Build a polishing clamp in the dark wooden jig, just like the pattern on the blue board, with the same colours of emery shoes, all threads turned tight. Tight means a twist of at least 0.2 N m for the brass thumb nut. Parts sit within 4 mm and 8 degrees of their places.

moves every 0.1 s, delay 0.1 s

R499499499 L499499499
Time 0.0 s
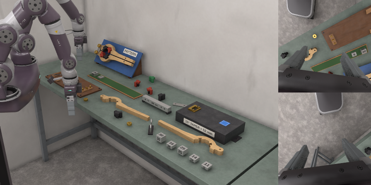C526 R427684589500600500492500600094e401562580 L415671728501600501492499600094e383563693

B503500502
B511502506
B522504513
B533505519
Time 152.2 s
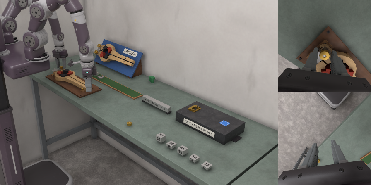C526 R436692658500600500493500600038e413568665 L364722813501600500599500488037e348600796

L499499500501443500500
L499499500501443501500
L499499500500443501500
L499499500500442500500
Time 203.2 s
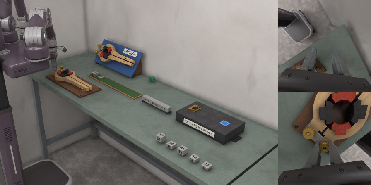C526 R353722804500600500500500400026e358615755 L307692818500600500504500600044e306570792

R501499498500557499500
R501499498500557499500
R501499498500558499500
R501499498500558499500
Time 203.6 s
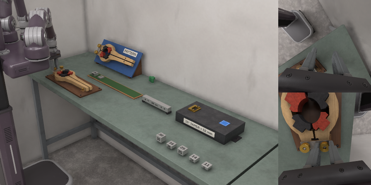C526 R353722804500600499425500434026e359615755 L307692818500600500504500600044e306570792

R501499498501558499500
R500499498501558499500
R500500498500557499500
R500500498500557500500
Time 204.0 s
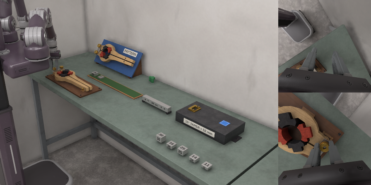C526 R353722804500600499401500513026e359615755 L307692818500600500504500600044e306570793

R500500498500558500500
R500500498500558499500
R500500498500558499500
R500500498500557499500
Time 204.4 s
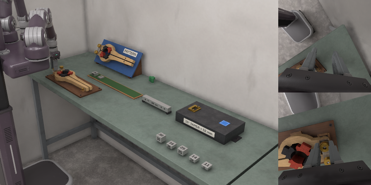C526 R353722804499600500444500583026e359615755 L307692818500600500504500600044e306570793

R500500498500557500500
R500500498500557500500
R500500498500558499500
R500500498500558499500
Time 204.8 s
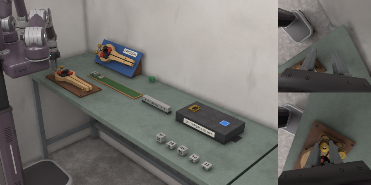C526 R353722804499600500525500597026e359615755 L307692818500600500504500600044e306570793

R500500498500558499500
R500500498500554500500
R500500498500534500500
hold
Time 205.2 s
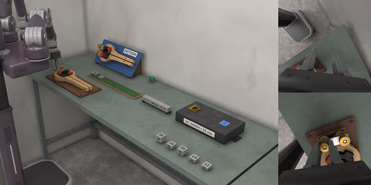C526 R353722804499600500588501547026e359615755 L307692818500600500504500600044e306570793

hold
hold
R500499498500487500511
R500499498500473500500
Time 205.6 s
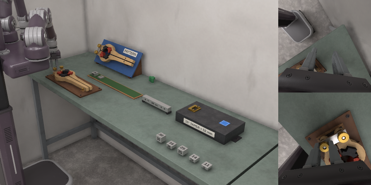C526 R353722804499600500593501537025e359615755 L307692818500600500504500600044e306570793

R500500498500459500500
R500500498500448500500
R500499498500443500500
R500498499500442501500
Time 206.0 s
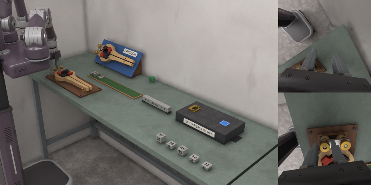C526 R353722803500600500559500581037e359615755 L307692818500600500504500600044e306570792

R500499499500442501500
R500499499500443501500
R500499499500443500500e499499503 Le500500500
R500499499500443500500
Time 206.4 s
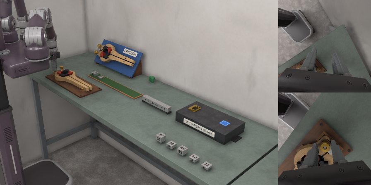C526 R353722804499600500469500595036e359615755 L307692818500600500504500600044e306570792

R500499499500442500500
R500499498500442501500
R500499498500442501500
R500499498500443500500
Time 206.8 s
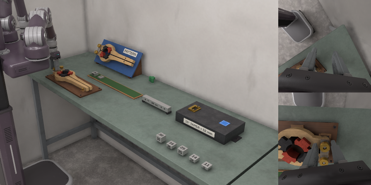C526 R353722804500600499413500548037e359615755 L307692818500600500504500600044e306570792

R500499499500443500500
R500499499500443500500
R500499499500442500500
R500499499500442500500
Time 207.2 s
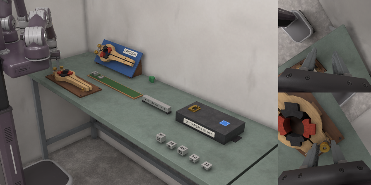C526 R353722804500600499406500467036e359615755 L307692818500600500504500600044e306570792

R500499499500443500500
R500499499500443500500
R500499498500443500500
R500499499500442500500
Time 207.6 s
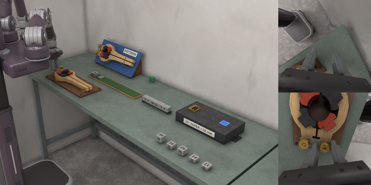C526 R353722804501600500462500407037e358615755 L307692818500600500504500600044e306570792

R500499499500442500500
R500499499500442500500
R500499498500443500500
R500499498500443501500
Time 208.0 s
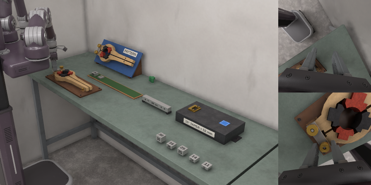C526 R353722804501600501545500411037e358615755 L307692818500600500504500600044e306570792

R500499499500443501500
R500499499500446500500
R500499498500466500500
R500499498500487500500
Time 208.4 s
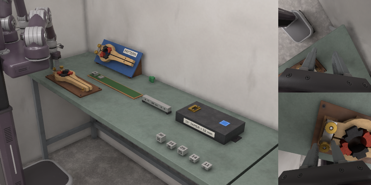C526 R353722804500600501596500473036e359615755 L307692818500600500504500600044e306570792

hold
R500499499
R500499499500503500463
R500499499500513500500
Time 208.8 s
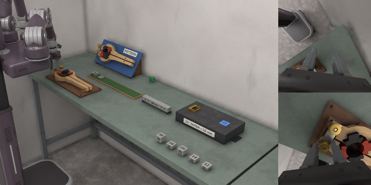C526 R353722804500600501599500484036e359615755 L307692818500600500504500600044e306570792

R500499498500526500500
R500499498500541500500
R501499498500552499500
R501499498500556499500
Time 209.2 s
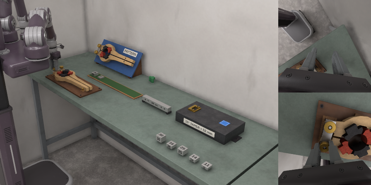C526 R353722804500600501587500450025e359615755 L307692818500600500504500600044e306570792

R501499498500557499500
R501499498500558499500
R501499498500558499500
R501499498500558499500
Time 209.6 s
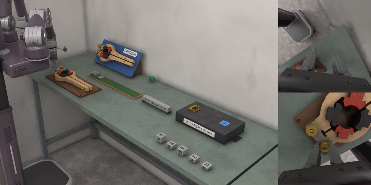C526 R353722804500600500521500402025e359615755 L307692818500600500504500600044e306570792

R501499498500557499500
R501499498500557499500
R501499498500558499500
R501499498500558499500
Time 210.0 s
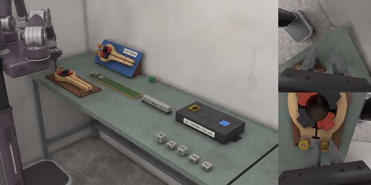C526 R353722804500600500441500419025e359615755 L307692818500600500504500600044e306570792

R501499498500557499500
R500499498500558499500
R500499498500558499500
R500499498500558499500
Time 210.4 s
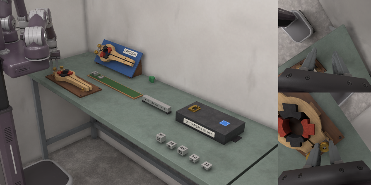C526 R353722804500600499400500492025e359616755 L307692818500600500504500600044e306570792

R500499498500557499500
R500499498500557499500
R500499498500558499500
R500499498500558499500
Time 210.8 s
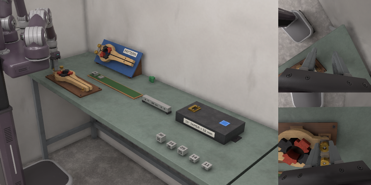C526 R353723804499600499428500569025e359616755 L307692818500600500504500600044e306570792

R500499498500557499500
R500499498500557499500
R500499498500558499500
R500499498500558499500
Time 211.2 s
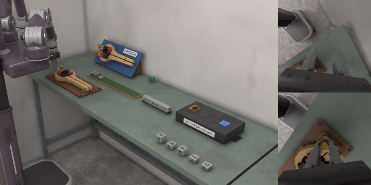C526 R353723804499600500515500599025e359615755 L307692818500600500504500600044e306570792

R500499498500557500500
R500499498501557500500
R500499498501554499500
R500499498500535499500
